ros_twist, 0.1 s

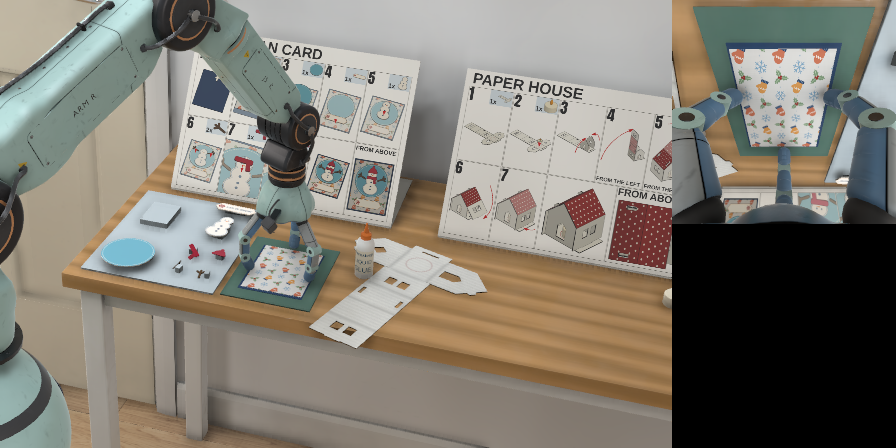R 548 -48 23, 0 0 -100, 17 99 0, 100, tips 0 -59 146, 50 28 146, -50 29 147. Base. Camera -719 -980 1014, 72 47 -50, 57 -82 5

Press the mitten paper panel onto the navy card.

twist: {linear: {x: -0.004, y: 0.000, z: -0.001}, angular: {x: 0.00, y: 0.00, z: 0.00}}
gripper: {position: 0.091}
thumb: {thumb_x: 0.000, thumb_y: 0.013, thumb_z: 0.000}
index: {index_x: 0.000, index_y: 0.000, index_z: 0.000}
middle: {middle_x: 0.000, middle_y: 0.000, middle_z: 0.000}
cmd_vel: {linear: {x: 0.000, y: 0.000}, angular: {z: 0.00}}
